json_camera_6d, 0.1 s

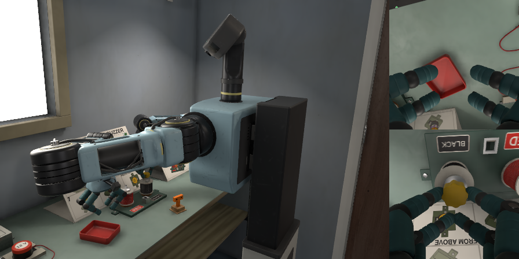R -221 187 1343, -3 97 25, -57 19 -80, 23, tips 18 -18 131, 19 21 130, -19 6 127, -19 -6 127. L -283 255 961, -3 97 24, -71 15 -69, 32, tips 19 24 109, 19 -24 109, -19 -24 110, -19 24 109. Base. Camera 622, 3 -97 -24
{"right": {"position": [-0.221, 0.187, 1.343], "rotation": [0.820, 0.162, -0.548, -0.571, 0.187, -0.799], "gripper": 0.023, "thumb": [0.018, -0.018, 0.131], "index": [0.019, 0.021, 0.130], "middle": [-0.019, 0.006, 0.127], "ring": [-0.019, -0.006, 0.127]}, "left": {"position": [-0.283, 0.255, 0.961], "rotation": [0.701, 0.193, -0.686, -0.712, 0.148, -0.686], "gripper": 0.032, "thumb": [0.019, 0.024, 0.109], "index": [0.019, -0.024, 0.109], "middle": [-0.019, -0.024, 0.110], "ring": [-0.019, 0.024, 0.109]}, "base": [0.000, 0.000, 0.000]}

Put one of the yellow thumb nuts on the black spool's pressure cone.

{"right": {"position": [-0.216, 0.188, 1.348], "rotation": [0.576, 0.215, -0.789, -0.817, 0.122, -0.563], "gripper": 0.010, "thumb": [0.018, -0.019, 0.131], "index": [0.019, 0.022, 0.130], "middle": [-0.019, 0.007, 0.127], "ring": [-0.019, -0.007, 0.127]}, "left": {"position": [-0.283, 0.255, 0.961], "rotation": [0.701, 0.193, -0.686, -0.712, 0.147, -0.686], "gripper": 0.032, "thumb": [0.019, 0.024, 0.109], "index": [0.019, -0.024, 0.109], "middle": [-0.019, -0.024, 0.110], "ring": [-0.019, 0.025, 0.109]}, "base": [0.000, 0.000, 0.000]}
